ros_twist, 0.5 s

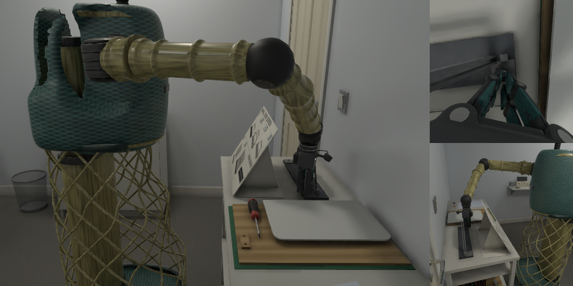R 726 -49 33, 0 -1 -100, -30 -95 1, 10. Base. Camera 514 -1235 568, -10 95 -30, 99 11 1

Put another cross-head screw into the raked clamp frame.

twist: {linear: {x: 0.021, y: 0.022, z: 0.000}, angular: {x: 0.00, y: -0.01, z: -1.75}}
gripper: {position: 0.000}
cmd_vel: {linear: {x: 0.000, y: 0.000}, angular: {z: 0.000}}
